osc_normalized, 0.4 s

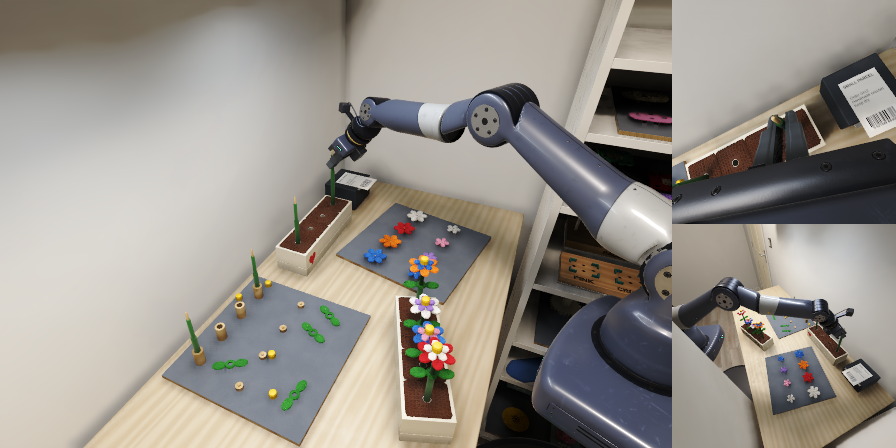R 866 -56 208, 61 10 -78, 16 -99 0, 7. Base. Camera 86 654 733, 60 -56 -57, -68 -73 -1

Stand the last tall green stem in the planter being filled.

[0.000, 0.005, -0.017, 0.000, 0.000, 0.000, 0.99, 0.000, 0.000, 0.000]
